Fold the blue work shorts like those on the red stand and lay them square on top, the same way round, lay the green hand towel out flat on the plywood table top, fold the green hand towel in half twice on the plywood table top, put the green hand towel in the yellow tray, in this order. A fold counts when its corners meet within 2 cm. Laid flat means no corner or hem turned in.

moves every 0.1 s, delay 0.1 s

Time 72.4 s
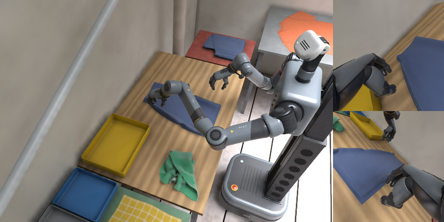C549 R579776538499600497400499506038t517520623i526573624m506574625r485574621e669787551 L488779510500600500582500443037t517480623i526426624m506426624r485426621e556742420

R503508505497486503500e514503491
R503508505497486503500e513501497
R503509504497486503500
R503509503497486503500
R502509503496486504500
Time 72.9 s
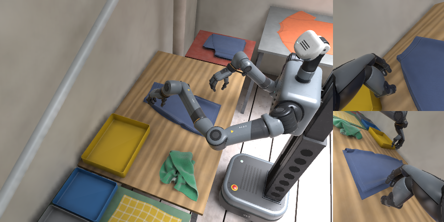C549 R580780540495599491402493480038t517520623i526573624m506574625r485574621e676789546 L488779510500600500582500443037t517480623i526426624m506426624r485426621e556742420

R502509502496486504500
R502510501497487505500
R502510501497488507500
R503511501496490509500
R503511500495490510500
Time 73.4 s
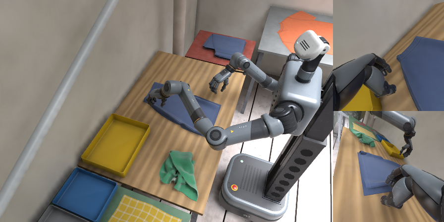C549 R581786541489598483411482457038t517520623i526573624m506574625r485574621e681788546 L488779510500600500582500443037t517480623i526426624m506426624r485426621e556742420

R504512500495490510500
R503512500496491510500
R503512499496491511500
R503513499495490510500
R503512499496491509500
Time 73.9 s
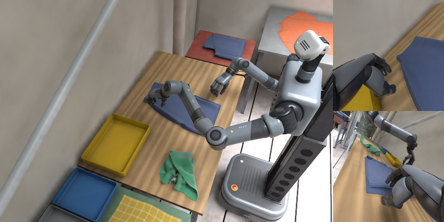C549 R582792540474592472426462444038t517520623i526573624m506574625r485574621e688788542 L488779510500600500582500443037t517480623i526426624m506426624r485426621e556742420

R502511499496492508500
R502509499497494507500
R502506499498496505500
R501503499
hold
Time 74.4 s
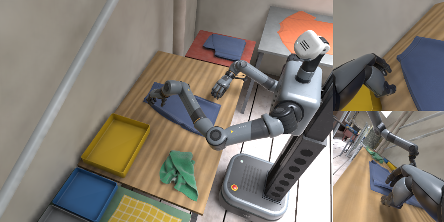C549 R583797540466586462440449438038t517520623i526573624m506574625r485574621e690788540 L488779510500600500582500443037t517480623i526426624m506426624r485426621e556742420

R500500500500499500500
Re497502498
hold
hold
L506500498t500504500i500497500m500497500r500497500
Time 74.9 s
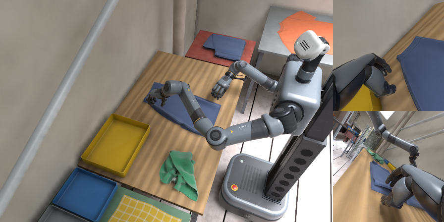C549 R583797539466586462441448438038t517520623i526573624m506574625r485574621e689789539 L488779510500600500582500443037t517480623i526426624m506426624r485426621e556742420

L513500496500499500500t500509500i501491500m500491500r499491500
L520501493500498500500t500514500i501486500m500486500r499486500
L525502490500497500500t500517500i502484500m500483500r499484500
L530505488500497500500t500518500i501485500m500483500r499485500
L533506488500496500500t500517499i501484500m500483500r499484500
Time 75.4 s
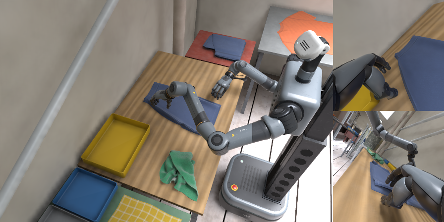C549 R583797539466586462441449438038t517520623i526573624m506574625r485574621e689789539 L496780507500600500584500445065t517493623i527412625m506412625r484412621e558745413

L534507488499496500500t500514498i501488499m500486500r499486500
L534508487499497499500i501493499
L533509488500497499500e510506480
L533510487500496500500t500501500i500497499e511505481
L533511487499496500500
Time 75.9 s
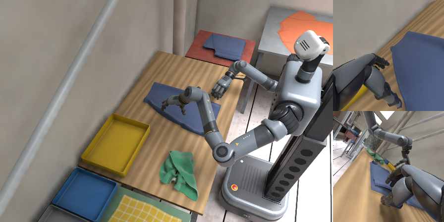C549 R583797539466586462441449438038t517520623i526573624m506574625r485574621e689789539 L514783500499600501587501451096t517513622i529395624m506393625r482393621e564750402

L533512487499497499500
L533512487500498499500
L533512487
L532512487
L530514488
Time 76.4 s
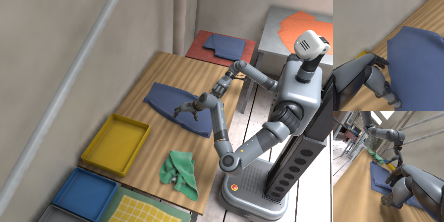C549 R583797539466586462441449438038t517520623i526573624m506574625r485574621e689789539 L532789492500600501590501456096t517513622i529394623m506393625r482393621e571754392

L525518490e511504488
L518521493499500500500e509504492
L508519496
L502515499
L500510500
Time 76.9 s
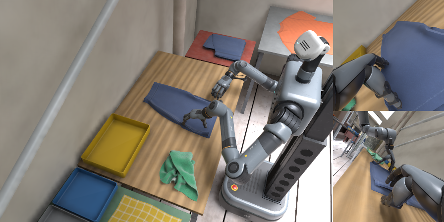C549 R583797539466586462441449438038t517520623i526573624m506574625r485574621e689789539 L543798487499600500590501456096t517513622i529394623m506393625r482393621e577757386

hold
hold
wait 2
L500501500
L500502500
L501503500
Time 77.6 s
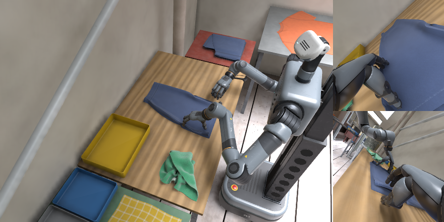C549 R583797539466586462441449438038t517520623i526573624m506574625r485574621e689789539 L543801487500600500590500456096t517513622i529394623m506393625r482393621e578758386

L501503500
L500502500
hold
L500501500
hold
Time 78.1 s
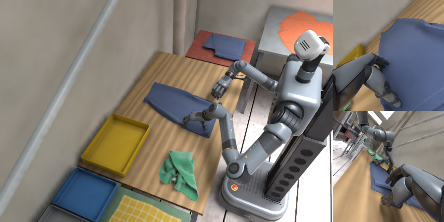C549 R583797539466586462441449438038t517520623i526573624m506574625r485574621e689789539 L543802487500600500590500456096t517513622i529394623m506393625r482393621e578758386

L500501500
hold
L500501500
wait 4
L500501500500499501500
L500502500
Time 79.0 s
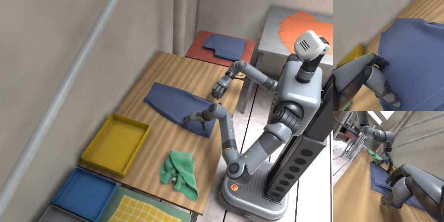C549 R583797539466586462441449438038t517520623i526573624m506574625r485574621e689789539 L543803488499600500590501456096t517513622i529394623m506393625r482393621e578758386

hold
L500502500501500500500
hold
L500501499
hold
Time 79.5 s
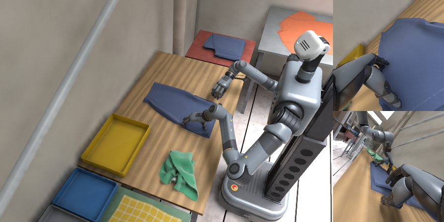C549 R583797539466586462441449438038t517520623i526573624m506574625r485574621e689789539 L543803487499600501590502457096t517513622i529394623m506393625r482393621e579759386

L500501499
L499501498r500500499
L499500497
L498500496m500501500
L498501496
L498501496r500500501
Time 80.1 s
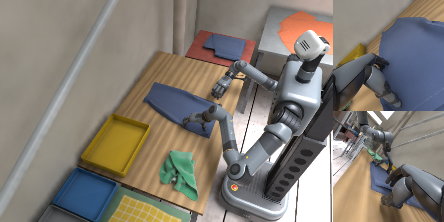C549 R583797539466586462441449438038t517520623i526573624m506574625r485574621e689789539 L543804486499600501590502456096t517513622i529394623m506393625r482393620e579758385

L498500496
L498501496
L499501496
L499501496
L499501497
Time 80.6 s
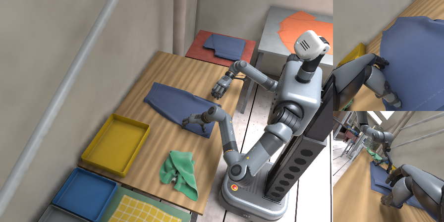C549 R583797539466586462441449438038t517520623i526573624m506574625r485574621e689789539 L542804484499600501590502457096t517513622i529394623m506393625r482393621e580757383

L498500497t499500500
L498500497
L499501498
hold
Lt499499500
hold
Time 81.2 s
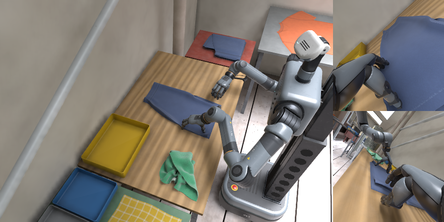C549 R583797539466586462441449438038t517520623i526573624m506574625r485574621e689789539 L541804483499600501590502456096t517513622i529394623m506393625r482393621e580757382

R499500500
R497500499499499500500 L500500499
R494500499499497501500 L499499499
R492499499498495502500 L499499499
R490499498498494502500 L499498499
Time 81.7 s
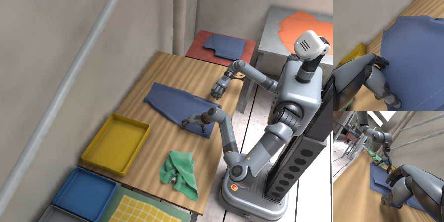C549 R582797539466585460444447436038t517520623i526573624m506574625r485574621e687789540 L541803483499600501590502457096t517513622i529394623m506393625r482393621e580756382

R489500498498494502500 L500496499
R489500497497493502500 L500495500
R489500496497493503500 L500495500
R488500496497493503500 L500495500t501500500
R488501495497493503500 L501494500
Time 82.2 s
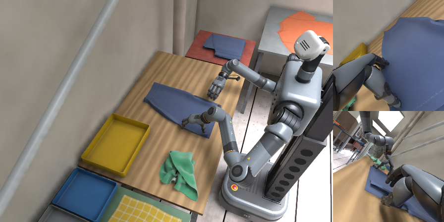C549 R576797537468581451454442433038t517520623i526573624m506574625r485574621e679789544 L541801482499600501590502457096t516513622i529394623m506393625r482393621e580756381

R489501495498493502500 L502494501
R490502495498494502500 L504493502
R490503495498494503500 L505492503
R491504494498494503500 L506492504
R493503492499495502500 L507492504
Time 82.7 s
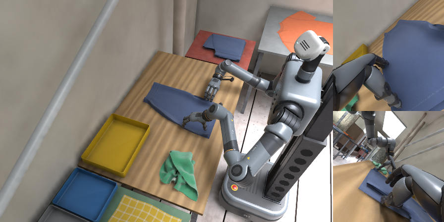C549 R570798535471577444466437430038t517520623i526573624m506574625r485574621e670789547 L543798483499600501590502457096t517513622i529394623m506393625r482393621e579755382

R494501490 L507492504
R495500489500499500500 L506492504
R495500490 L505493504
R495500490 L504495503
R495500490 L503497502
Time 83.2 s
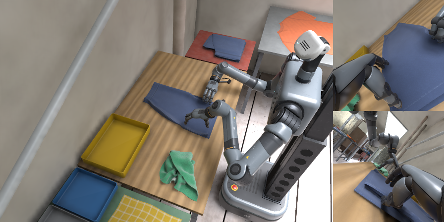C549 R567799529472577442469436430038t517520623i526573624m506574625r485574621e666788546 L546794485498600501590502457096t517513622i529394623m506393625r482393621e578756383

R496500492 L502498502
R498500494
R499500497
hold
hold
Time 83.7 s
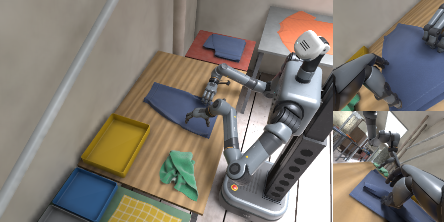C549 R565799526472577443469436430038t517519623i526573624m506574625r485574621e665789545 L546793486499600501590502456096t517513622i529394623m506393625r482393621e578756384

R500500499
hold
R500500500
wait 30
R501499500
R501498500
R501496500
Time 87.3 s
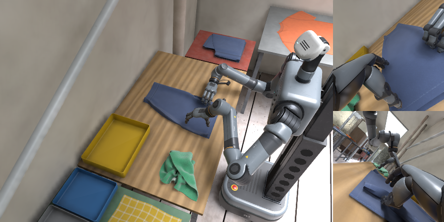C549 R565798526472577442469436430038t517519623i526573624m506574625r485574621e666789545 L546793486499600501590502457096t517513622i529394623m506393625r482393621e578756384

R501495500
R500496499
R500496497
R499497495
R499498494
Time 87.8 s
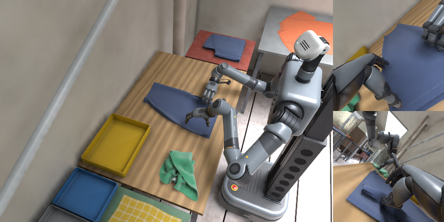C549 R565796525472577443469436430038t517519623i526573624m506574625r485574621e666789545 L546793486499600501590502457096t517513622i529394623m506393625r482393621e578756384

R498499494
R498500494
R498500494
R498500494e501499503
R498500495e502498507
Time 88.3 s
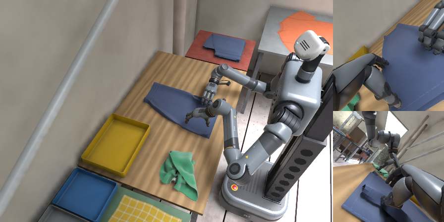C549 R564796522472577442469436430038t517519623i526573624m506574625r485574621e665789544 L546793486499600501590502457096t517513622i529394623m506393625r482393621e578756384

R498500496e501498508
R499500497e501499504
R499500497e500500501
hold
hold
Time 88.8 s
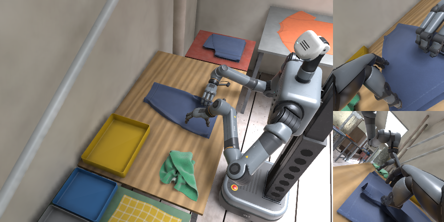C549 R563796520472577442469436430038t517520623i526573624m506574625r485574621e666788547 L546793486499600501590502457096t517513622i529394623m506393625r482393621e578756384

hold
hold
hold
Rt500501501
hold
hold
Rt499500500
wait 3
Rt501499499
hold
Rt501499500
hold
hold
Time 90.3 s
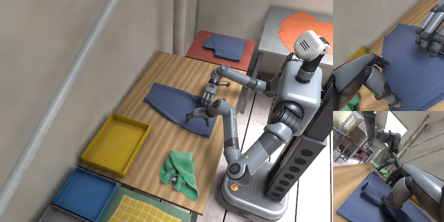C549 R563796520472577442469436430038t517520624i526573624m506574625r485574621e666788547 L546793486499600501590502457096t517513622i529394623m506393625r482393621e578756384

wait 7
R500501500501500500500
R500501500502500499500
R500502499504500498500
R500502499506500497500
R500502499507500497500
R499503498507500497500t499500500
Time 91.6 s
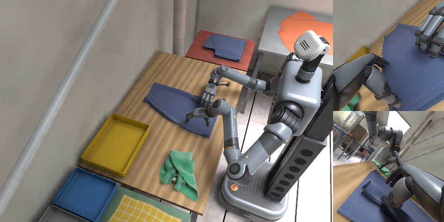C549 R563797520474581447467441426037t517520624i526573624m506574625r485574621e665788548 L546793486499600501590502457096t517513622i529394623m506393625r482393621e578756384

R499503498507500497500
R500503499507500497500t500499500
R500503498507500497500
R500502498507500497500
R500502499505500497500
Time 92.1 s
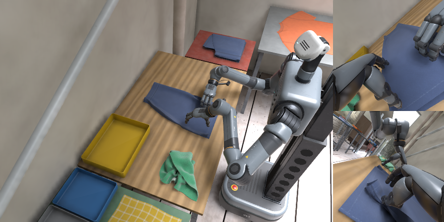C549 R563799520479588458464453419037t516520624i526573624m506574625r485574621e664787551 L546793486499600501590502457096t517513622i529394623m506393625r482393621e578756384

R500501499503500498500
R500501499
hold
hold
hold
hold
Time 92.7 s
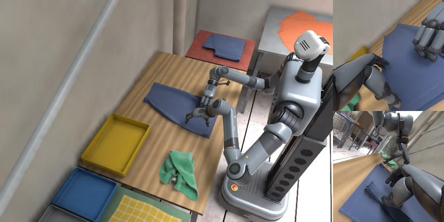C549 R563799519482591463463459417037t516520624i526573624m506574625r485574621e663786552 L546793486499600501590502457096t517513622i529394623m506393625r482393621e578756384

R500501500501500500500
R499503500t501500500
R499503500
R500503500
hold
Rt500499500
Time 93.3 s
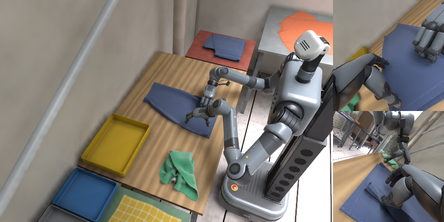C549 R563800519482591464463460416037t517520623i526573624m506574625r485574621e663786552 L546793486499600501590502456096t517513622i529394623m506393625r482393621e578756384

R500501500
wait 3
R501501502t499499500
R502501503
R502501504
R502501504t500498501
R503501504
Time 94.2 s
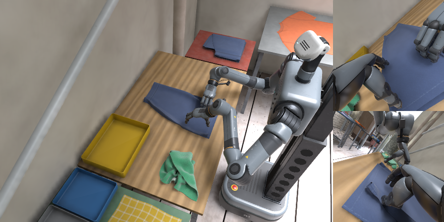C549 R564800521482592464463460416036t517521623i526573624m506574625r485574621e664786552 L546793486499600501590502457096t517513622i529394623m506393625r482393621e578756384

R503500504t500497501
R503501504
R503501505t500496500
R502501505t500495500
R502501504
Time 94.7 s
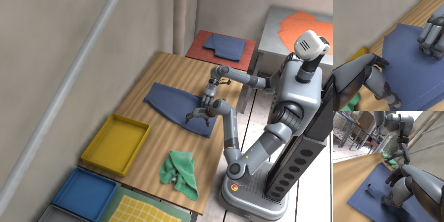C549 R565801523482591464463460416035t517522624i526573624m506574625r485574621e665786553 L546793486499600501590502457096t517513622i529394623m506393625r482393621e578756384

R503501504
R503501505
R503501505
R503501504t500495500
R502500504t500495501
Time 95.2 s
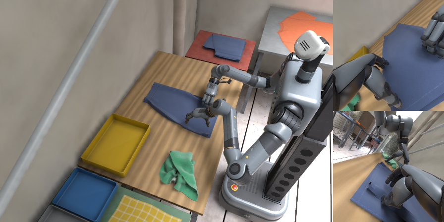C549 R567801525482591464463460416037t517521623i526573624m506574625r485574621e666786554 L546793486499600501590502457096t517513622i529394623m506393625r482393621e578756384

R502501504
R502501505
R503501505
R503501504
R503501504
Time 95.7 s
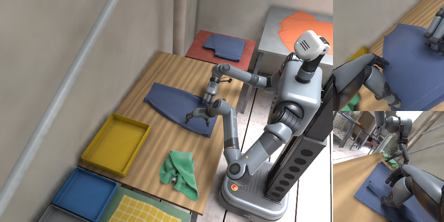C549 R568800527482591464463460416037t517520624i526573624m506574625r485574621e667786554 L546793486499600501590502457096t517513622i529394623m506393625r482393621e578756384

R503501504
R502501504t500496500
R502501504
R503501505
R503501505t500497500
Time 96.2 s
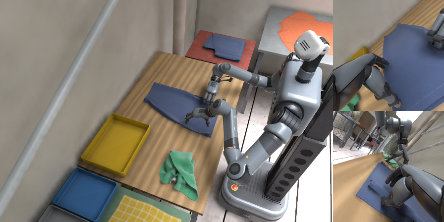C549 R569801529482591464463460416038t517519624i526573624m506574625r485574621e668785555 L546793486499600501590502457096t517513622i529394623m506393625r482393621e578756384

R503501504t501497500
hold
hold
R500500500
hold
hold
hold
hold
hold
hold
hold
Rt500498500
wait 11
Rt501499500
Rt501499501
hold
hold
hold
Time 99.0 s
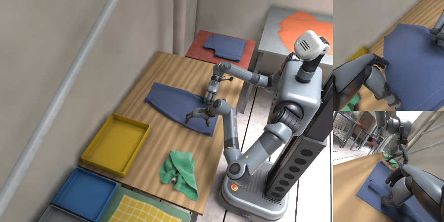C549 R570801530482591464463460416037t517520624i526573624m506574625r485574621e669785556 L546793486499600501590502457096t517513622i529394623m506393625r482393621e578756384

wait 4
Rt500498499
R500499500t500505499i500497500m500496500r500495500
R501497500i500496500m500495500
R502494501501500500500t500504500m500495500r500495500
R504493501503500499500t500503500i500496500m500495500r500495500 L501499500
R507492502505501497500t500503500i500496500m500496500
R510493503509502495500t500503500m500497500r500497500 L500500500
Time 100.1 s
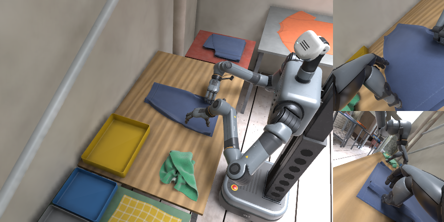C549 R571799531483592466463462416028t517524623i526569624m506568625r486568621e670785556 L547793486499600501590502456096t517513622i529394623m506393625r482393621e578756384

R511494504513502493500t500501500i500500501m500499500
R510496503514502493500t500505499i500498499m500498499
R509498502513502493500t500499500i500499500m500499500
R507501501512502493500t500502500i500497500m500499500
R505502500510502495500t501509498i500494499m500498499
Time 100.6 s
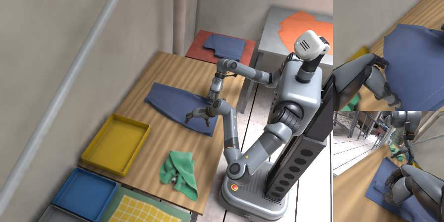C549 R577797533493599487456485411020t517529623i525565624m506564624r486565621e671782562 L546793486499600501590502456096t517513622i529394623m506393625r482393621e578756384

R503502500508502496500t500499500i500500501m500501500
R502501499506501498500t500498501i500502501
Ri500503501
hold
hold
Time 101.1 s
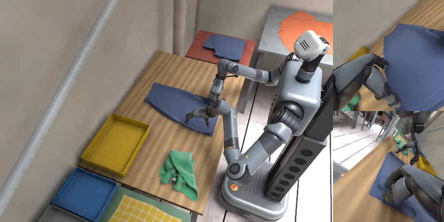C549 R579797533499600500453500412020t517528623i525565625m506565624r486565621e669780564 L546793486499600501590502457096t517513622i529394623m506393625r482393621e578756384

hold
R500501500
R500502500500500499500
R500504500
R500504500
R500505499
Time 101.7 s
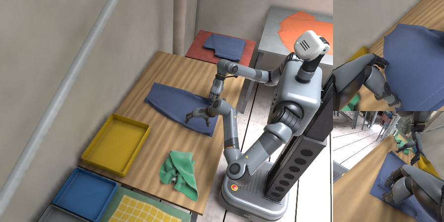C549 R579799533500600500453500411020t517528624i525565625m506565624r486565621e669780564 L546793486499600501590502457096t517513622i529394623m506393625r482393621e578756384

R500505498
R499505498500501500500
R499505498
R499504497
R498504496
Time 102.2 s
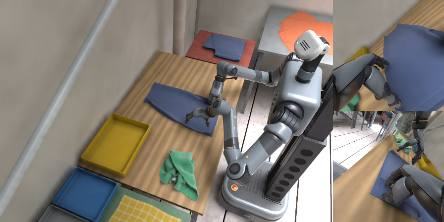C549 R578801532500600500453500412020t517528624i525565625m506565624r486565621e670781564 L546793486499600501590502457096t517513622i529394623m506393625r482393621e578756384

R498503495
R498503495
R498502496
R498502496
hold
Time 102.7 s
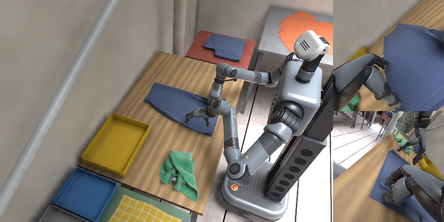C549 R577803530500600500453500412020t517528624i525565625m506565624r486565621e669781563 L546793486499600501590502457096t517513622i529394623m506393625r482393621e578756384

R499501498
Ri500501500m500500501
hold
hold
hold
Ri500502500
hold
Rm500502500
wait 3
